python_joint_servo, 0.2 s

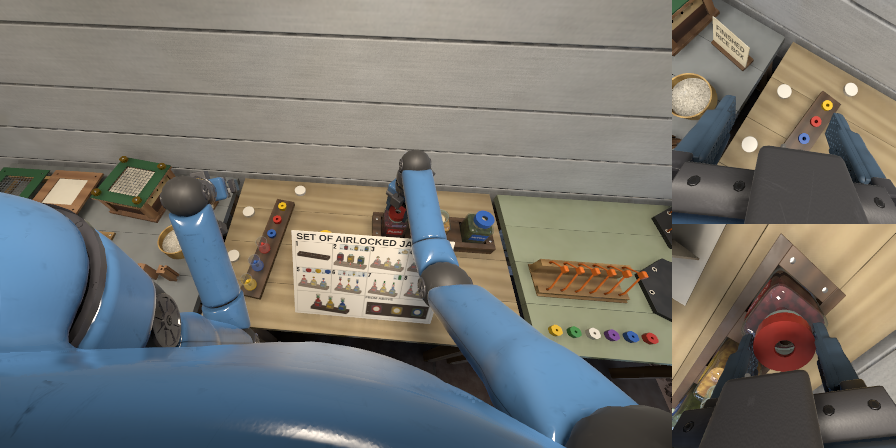R joints -16 34 62 0 -96 -133, 616 -65 140, 1 0 -100, 52 85 0, 57. L joints 30 -1 138 0 -95 0, 447 427 317, 58 33 -74, 50 -87 0, 94. Torso joints 828. Base. Camera 95 16 887, 49 12 -86, 24 -97 0
right.servo_j([-0.277, 0.601, 1.086, -0.006, -1.677, -2.317])
right.gripper.move(0.057)
left.servo_j([0.523, -0.021, 2.404, 0.002, -1.650, -0.003])
left.gripper.move(0.094)
torso.move(0.828)
base.move(0.000, 0.000, 0.000)

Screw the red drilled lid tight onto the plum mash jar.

right.servo_j([-0.278, 0.601, 1.081, -0.009, -1.678, -1.826])
right.gripper.move(0.051)
